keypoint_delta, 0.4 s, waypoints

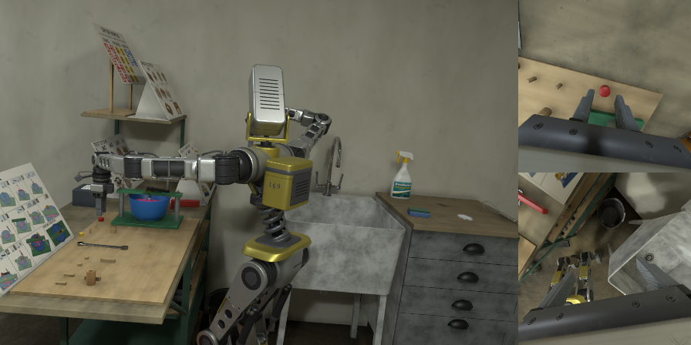R 18 282 1916, 0 100 0, 56 0 83, 110. L -583 526 1546, 0 100 0, -4 0 100, 37. Base. Camera 580, 2 20 98, 100 -9 0

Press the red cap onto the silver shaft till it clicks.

L501518500499500500499500500 B500500500
